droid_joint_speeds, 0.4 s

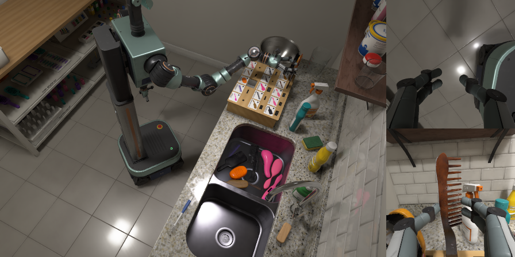R joints 48 1 70 -69 -56 146, 769 -428 1161, 62 -78 0, -78 -62 0, 37, tips 0 -27 145, 12 27 147, -12 27 147. L joints -13 8 34 0 -16 90, 132 352 385, 7 13 -99, -2 -99 -13, 32, tips 0 25 145, 12 -24 147, -12 -23 146. Torso joints 687. Base. Camera -261 -1120 2193, 28 47 -84, 89 -46 4

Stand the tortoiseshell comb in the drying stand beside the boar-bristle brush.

[-0.12, 0.00, -0.08, -0.13, 0.09, 0.24, 0.82, 0.000, 0.000, 0.000, 0.000, 0.000, 0.000, 0.000, 0.000, 0.000, 0.00, 0.00, 0.00, 0.00, 0.00, 0.00, 0.74, 0.000, 0.000, 0.000, 0.000, 0.000, 0.000, 0.000, 0.000, 0.000, 0.000, 0.000, 0.000, 0.000]
